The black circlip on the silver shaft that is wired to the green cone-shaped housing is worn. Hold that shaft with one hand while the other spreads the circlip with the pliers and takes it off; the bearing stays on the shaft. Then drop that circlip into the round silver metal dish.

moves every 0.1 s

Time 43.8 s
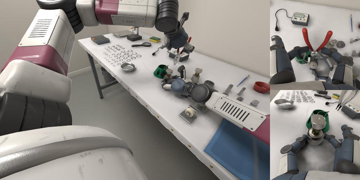C542 R546593371471535589591480538041t500470644i523578645m500528646r477578645e577550244 L556555382553567552568503426030t500525630i523405636m500477631r477405635e445515351

Lt500498499m500503499r500499499
Lr500497498
L499501499m500503498
L498505498501499499500t500497499m500504498r500501500
L497510497502498498500i500498498r500502501
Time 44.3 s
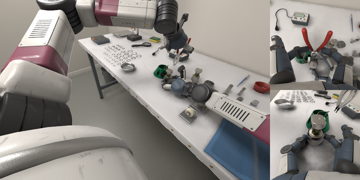C542 R546593371471535589591480538041t500470644i523578645m500528646r477578645e577550244 L555557381553566553568503427031t500525629i523405636m500477631r477404635e445515351

L495516496502497497500r500503502
L494518495502497497500i500498498r500503502
L494517495502497498500
L496514496501498499500
L497511497
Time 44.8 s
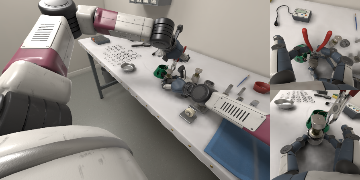C542 R546593371471535589591480538041t500470644i523578645m500528646r477578645e577550244 L553565379553563557572503430030t500525629i523408638m500477631r477407637e443519352

L498508498
L498505499
L499503499
L499502499
hold
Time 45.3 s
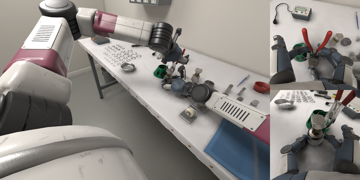C542 R546593371471535589591480538041t500470644i523578645m500528646r477578645e577550244 L552568379553563557572503430030t500525629i523408638m500477631r477408637e443520353

hold
hold
L501500499
hold
hold
L500500500
hold
hold
L500500499
hold
hold
L500500500
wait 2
